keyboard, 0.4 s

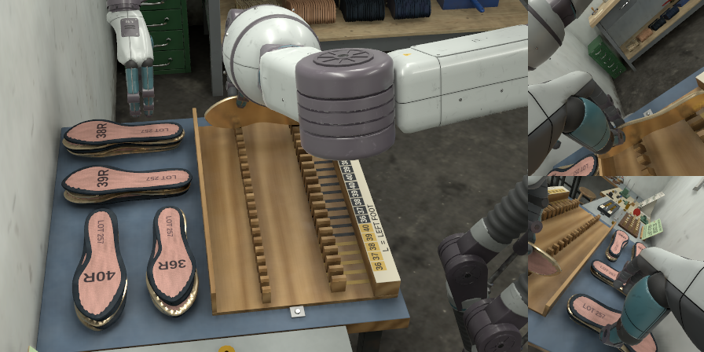R -237 882 1257, 1 100 -7, 14 -7 -99, 73, tips 21 11 154, 30 105 155, 5 105 155. L -41 884 1265, -13 99 4, 15 6 -99, 3, tips 22 -45 153, 31 -67 155, 6 -68 154. Base. Camera 993, 0 66 75, 100 -1 0

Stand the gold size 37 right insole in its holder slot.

R> a1 f35 s6 i1 L> f23 e1 x3
